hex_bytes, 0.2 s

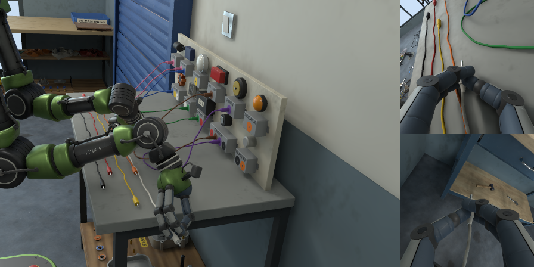R 2 542 721, 14 55 -82, -71 -52 -47, 0, tips 0 -3 142, 12 1 144, -12 14 148. L -228 564 1315, -42 55 72, 85 52 9, 0, tips 0 1 140, 12 2 143, -12 -15 147. Base. Camera 580, 4 39 92, 100 -9 0

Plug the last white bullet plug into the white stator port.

87E8656D6800800800FFF80080080080080080080080080096172B73C7E281C812FFF80083482E8007D68298007DB81D800800800
